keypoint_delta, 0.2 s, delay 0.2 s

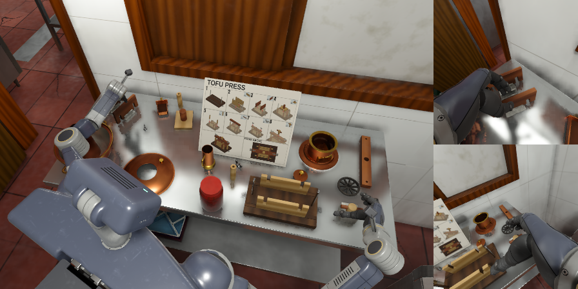R 414 912 460, -39 65 65, 86 0 52, 96, tips 15 -12 123, 21 106 124, 4 106 125, -13 107 122, -28 104 102. L -477 1060 1109, 19 93 32, 85 0 -52, 21, tips 15 -29 125, 24 -65 126, 7 -65 125, -10 -40 66, -21 -39 60. Base. Camera 1179, -1 79 61, 100 2 0

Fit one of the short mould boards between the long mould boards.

R500500500500500499500500499 L495511505500500501499500500t500500500i500500500r500500500l500500500 B500500500
